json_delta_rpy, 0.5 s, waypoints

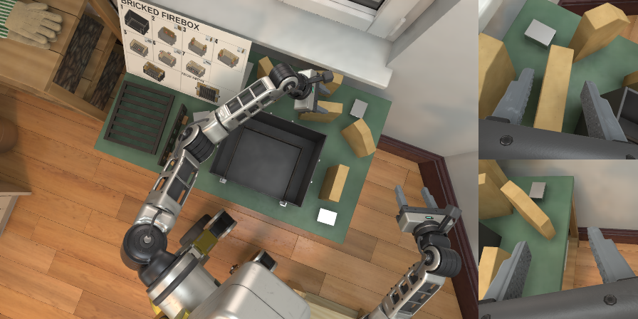R 610 -172 273, 57 48 -67, 64 -76 0, 60. L 656 166 195, 41 -54 -73, -79 -61 0, 50. Base. Camera 289 150 1184, 6 8 -100, 70 -71 -1

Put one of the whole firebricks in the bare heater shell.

{"right": {"position": {"x": 0.3, "y": 0.2, "z": 0.0}, "rotation": {"roll": 0.0, "pitch": 0.0, "yaw": 0.3}}, "left": {"position": {"x": 4.7, "y": -8.5, "z": -39.5}, "rotation": {"roll": 0.0, "pitch": -0.1, "yaw": 0.0}}, "base": {"forward": -0.5, "left": 0.0, "turn_left": 0.0}}
